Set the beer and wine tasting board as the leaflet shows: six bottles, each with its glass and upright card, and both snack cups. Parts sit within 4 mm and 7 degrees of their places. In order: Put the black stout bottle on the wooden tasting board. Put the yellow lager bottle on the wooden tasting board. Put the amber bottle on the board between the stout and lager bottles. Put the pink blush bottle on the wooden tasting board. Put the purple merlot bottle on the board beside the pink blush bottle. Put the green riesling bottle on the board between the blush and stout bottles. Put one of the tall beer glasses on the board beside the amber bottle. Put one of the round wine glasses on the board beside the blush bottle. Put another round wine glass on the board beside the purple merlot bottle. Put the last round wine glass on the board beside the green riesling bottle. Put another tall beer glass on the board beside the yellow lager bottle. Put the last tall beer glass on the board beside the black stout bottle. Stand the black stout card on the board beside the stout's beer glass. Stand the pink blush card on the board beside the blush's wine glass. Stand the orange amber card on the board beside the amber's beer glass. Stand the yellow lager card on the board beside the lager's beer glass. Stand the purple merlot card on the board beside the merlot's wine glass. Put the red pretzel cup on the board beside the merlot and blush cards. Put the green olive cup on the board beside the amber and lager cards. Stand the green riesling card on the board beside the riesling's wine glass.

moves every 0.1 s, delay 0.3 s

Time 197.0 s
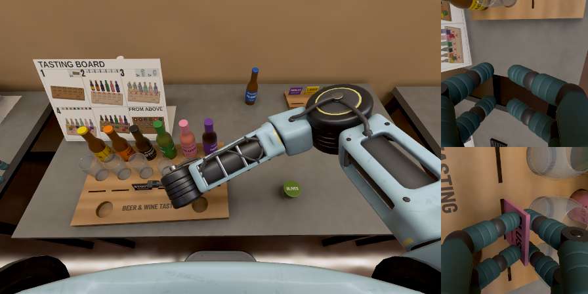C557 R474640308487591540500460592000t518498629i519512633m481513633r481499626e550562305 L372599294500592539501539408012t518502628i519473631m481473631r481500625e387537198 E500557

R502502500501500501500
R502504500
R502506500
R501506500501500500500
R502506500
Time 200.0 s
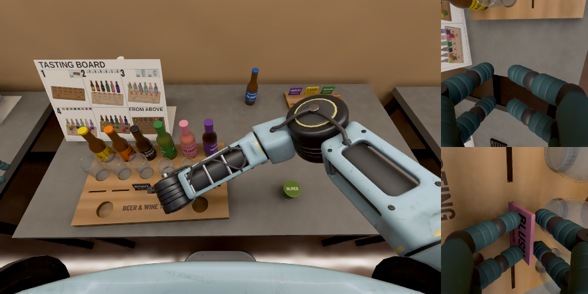C557 R474648309498591542496458591013t517497630i519526633m481525634r481501626e543566303 L372599294500592539501539408012t518502628i519473631m481473631r481500625e387537198 E500557

Rt506502497r500500499
R501499498t506502497r500501499
R501499497t502501499
R501492496t499500501r500501500
R501481497t497499502
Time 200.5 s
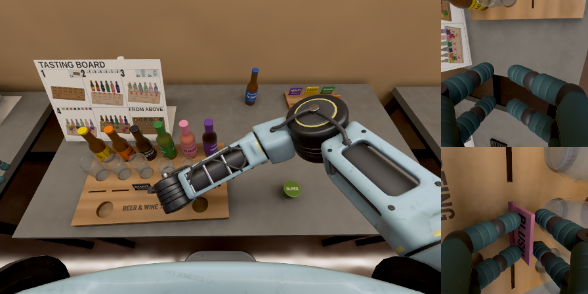C557 R474648309498591542496458591012t519498628i519526633m481525634r481499626e543566303 L372599294500592539501539408012t518502628i519473631m481473631r481500625e387537198 E500557

R505467499i500500499m500501499
R513455502500501500500i500500498m500502498e517474509
R524451503
R537452505
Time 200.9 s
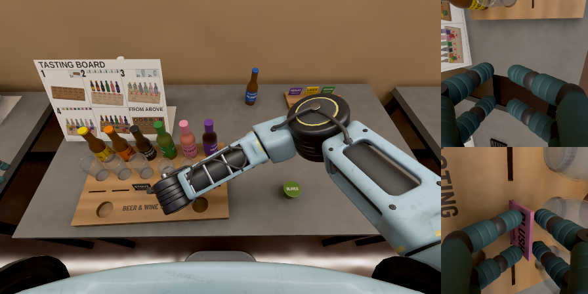C557 R474646308498591542495458591011t520499627i519526633m481525634r481500625e543565303 L372599294500592539501539408012t518502628i519473631m481473631r481500625e387537198 E500557

R547458507i500501499m500501499
R554463508e554472503
R558468509499502499500e559473497
R560471509499502499500e560476491
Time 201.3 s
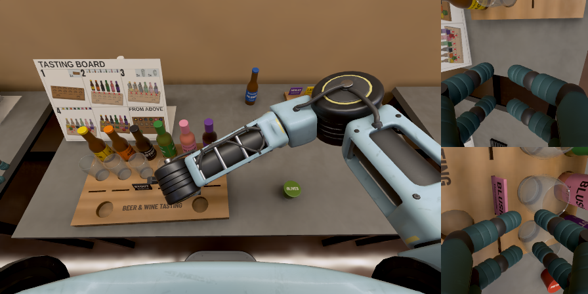C557 R480630309498591541496458591011t519499628i519526632m481526632r481500625e552555306 L372599294500592539501539408012t518502628i519473631m481473631r481500625e387537198 E500557

R560473510e563479485
R560474512e564481479
R560474515e563482472
R559475519500501499500e560484467
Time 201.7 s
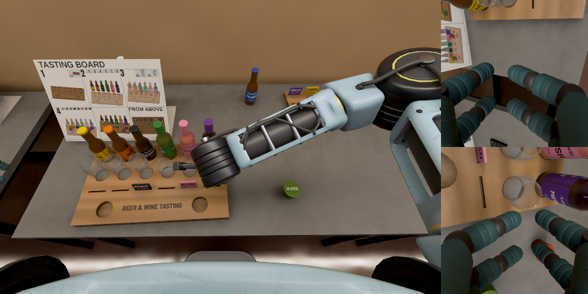C557 R499619312498591541497459591012t519499628i519527631m481527631r481500625e571547306 L372599294500592539501539408012t518502628i519473631m481473631r481500625e386537198 E500557

R559476521499502499500e557488462
R558476522e553492458
R559476520e549495454
R560477518e545500451
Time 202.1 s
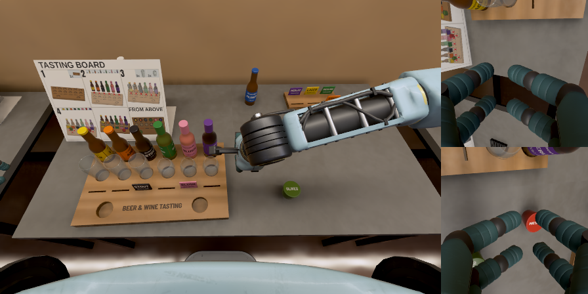C557 R518610317498591541497459591012t519499628i519527631m481527631r481500625e593541297 L372599294500592539501539408012t518502628i519473631m481473631r481500625e386537198 E500557

R561477515e541502448
R562478511500501499500
R563478507500502499500
R563478503
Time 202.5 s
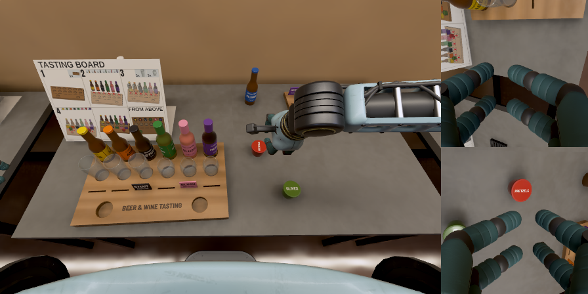C557 R537602324499592540498460592012t519499628i519527631m481527631r481500625e611539282 L372599294500592539501539408012t518502628i519473631m481473631r481500625e386537198 E500557

R562477499
R561476494
R557478492499501499500
R549481493
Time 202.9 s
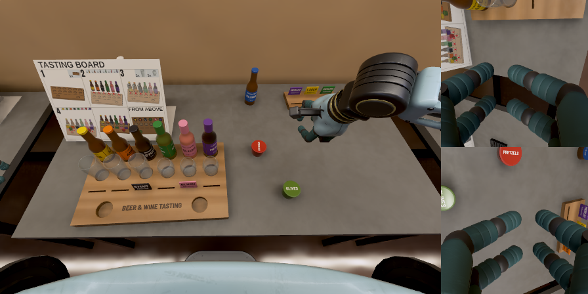C557 R558594328499592540499460592012t519499628i519527631m481527631r481500625e622541263 L372599294500592539501539408012t518502628i519473631m481473631r481500625e386537199 E500557

R535486495
R520492498
R508496499500501500500
hold
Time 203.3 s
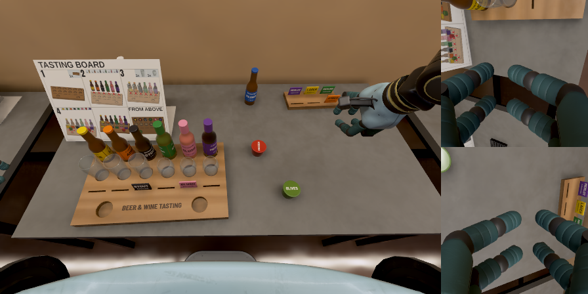C557 R577587326499592539500461592012t519499628i519527631m481527631r481500625e627547247 L372599294500592539501539408012t518502628i519473631m481473631r481500625e386537199 E500557

hold
hold
B501498500
B504493500
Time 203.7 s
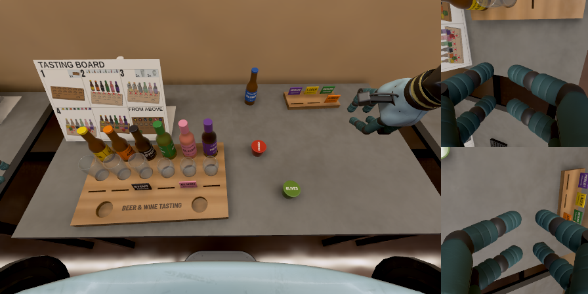C557 R582585326500592539500461592012t519499628i519527631m481527631r481500625e627548244 L372599294500592539501539408012t518502628i519473631m481473631r481500625e386537199 E500557

B508485500
B512477500
B516470500
B519463500
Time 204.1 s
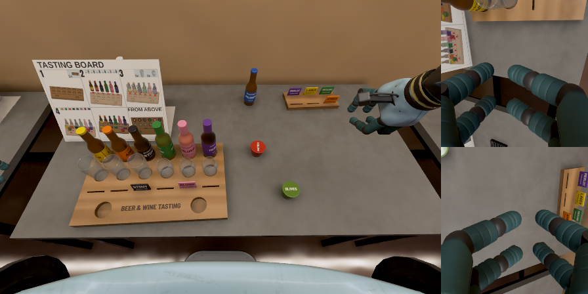C557 R582584326500592539501461592012t519499628i519527631m481527631r481500625e628548244 L372599294500592539501539408012t518502628i519473631m481473631r481500625e387537199 E500557

B523457501
B526451501
R501501501 B528447500
R502501501 B529443500
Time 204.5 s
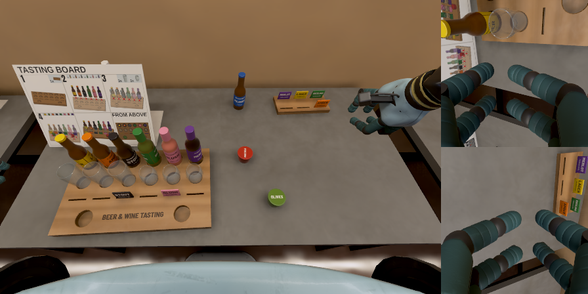C557 R582585326500592539501461592012t519499628i519527631m481527631r481500625e628548244 L372599294500592539501539408012t518502628i519473631m481473631r481500625e387537199 E500557

B531440500
B532438500
B533438500
B533439501
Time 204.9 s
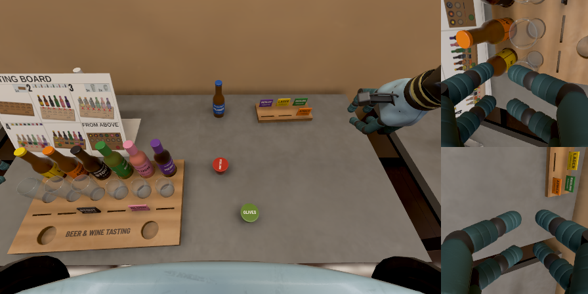C557 R582585326500592539501461592012t519499628i519527631m481527631r481500625e624548242 L372599294500592539501539408012t518502628i519473631m481473631r481500625e383537197 E500557

B532440501
B530442500
B528445500
B526450500
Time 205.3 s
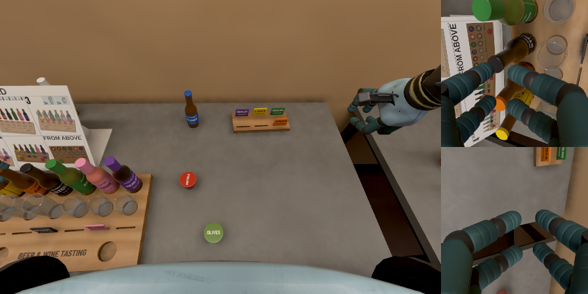C557 R582585326500592539501461592012t519499628i519527631m481527631r481500625e623548242 L371599294500592539501539408012t518502628i519473631m481473631r481500625e382537197 E500557

B524455500
B521461500
B517468501
B513475501
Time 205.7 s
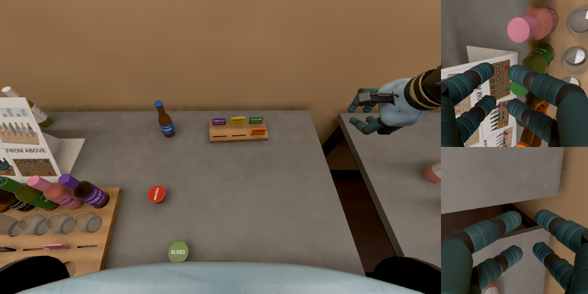C557 R582585326499592539501461592012t519499628i519527631m481527631r481500625e624548242 L371598294500592539500539408012t518502628i519473631m481473631r481500625e383537197 E500557

B509482500
B505490500
hold
hold
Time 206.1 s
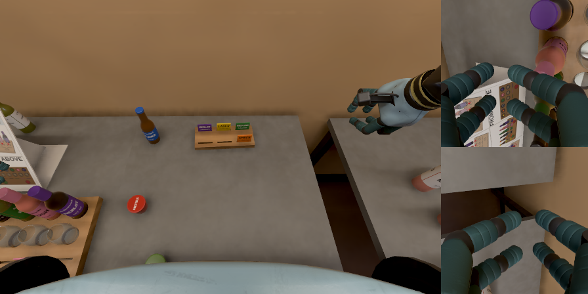C557 R582585325499592539501461592012t519499628i519527631m481527631r481500625e625548242 L371599294500592539501539408012t518502628i519473631m481473631r481500625e384537197 E500557

hold
hold
hold
hold
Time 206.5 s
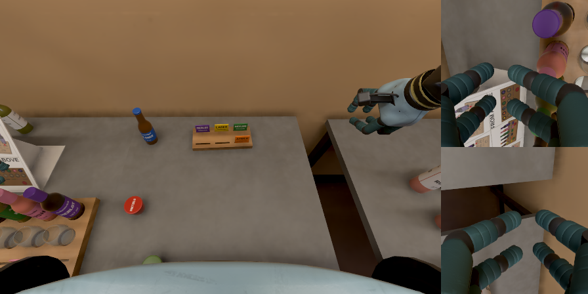C557 R582585326500592539501461592012t519499628i519527631m481527631r481500625e627548244 L372599294500592539501539408012t518502628i519473631m481473631r481500625e386537199 E500557

hold
hold
hold
L511503505
